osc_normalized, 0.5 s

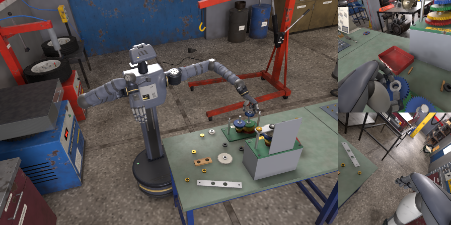R 493 -127 411, 0 0 -100, 100 0 0, 96, tips 15 -12 123, 21 106 124, 4 106 125, -13 107 122, -28 104 102. L 492 624 167, 35 -31 -88, -67 -74 0, 12, tips 18 -27 107, 17 -65 108, 6 -45 62, -11 -43 56, -22 -42 50. Base. Camera 1597 -272 1230, -77 21 -60, 33 94 -9

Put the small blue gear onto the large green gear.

[0.000, 0.000, 0.000, 0.000, 0.000, 0.000, -1.00, 0.000, 0.000, 0.000, 0.000, 0.000, 0.000, 0.000, 0.000, 0.000, 0.000, 0.000, 0.000, 0.000, 0.000, 0.000, 0.003, 0.000, -0.043, 0.000, 0.000, 0.000, 1.00, 0.000, 0.000, 0.000, 0.000, 0.000, 0.000, 0.000, 0.000, 0.000, 0.000, 0.000, 0.000, 0.000, 0.000, 0.000, 0.000, 0.000, 0.000]
